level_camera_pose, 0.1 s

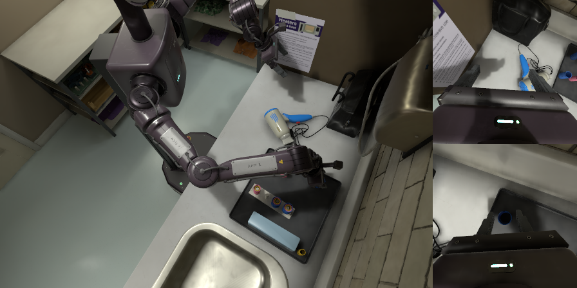R 303 929 290, 50 87 -4, -9 0 -100, 48. L 189 756 735, 64 77 -9, -15 0 -99, 110. Base. Camera 1907, -11 89 45, 99 12 0
R576732323550587496491500400048 L547689434564577491485500401110 B500500500

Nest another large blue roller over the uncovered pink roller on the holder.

R575738323
